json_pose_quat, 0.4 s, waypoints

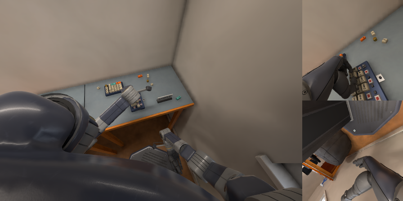R 108 -149 656, -73 -62 27, -19 -19 -96, 96, tips 15 -12 123, 21 106 124, 4 106 125, -13 107 122, -28 104 102. L 422 279 837, 5 4 -100, -73 -68 -7, 5, tips 18 -31 107, 18 -59 109, 7 -45 67, -10 -41 59, -21 -40 54. Base. Camera 96 24 1437, 49 18 -86, 34 -94 0
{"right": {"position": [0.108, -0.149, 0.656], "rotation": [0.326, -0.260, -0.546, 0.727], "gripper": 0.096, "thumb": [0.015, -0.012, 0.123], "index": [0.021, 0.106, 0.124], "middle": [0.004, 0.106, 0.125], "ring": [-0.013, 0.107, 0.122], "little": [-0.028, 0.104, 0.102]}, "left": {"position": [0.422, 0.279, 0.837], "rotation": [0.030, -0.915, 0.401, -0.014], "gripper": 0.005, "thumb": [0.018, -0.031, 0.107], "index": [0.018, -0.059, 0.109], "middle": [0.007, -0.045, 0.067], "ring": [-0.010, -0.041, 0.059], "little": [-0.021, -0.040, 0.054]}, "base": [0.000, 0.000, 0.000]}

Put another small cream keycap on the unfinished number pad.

{"left": {"position": [0.422, 0.278, 0.836], "rotation": [0.029, -0.924, 0.382, -0.012], "gripper": 0.000, "thumb": [0.017, -0.034, 0.105], "index": [0.018, -0.055, 0.106]}}
